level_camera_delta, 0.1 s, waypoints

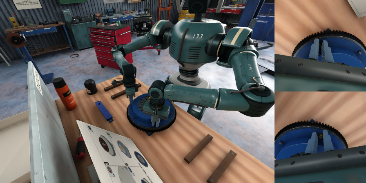R -61 503 568, 0 100 0, -13 0 99, 16. L 64 507 397, -1 100 -1, -91 0 41, 10. Base. Camera 593, -3 60 80, 100 5 0

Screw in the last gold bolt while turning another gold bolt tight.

R500500502500515500484 L502500501500487500510 B500500500
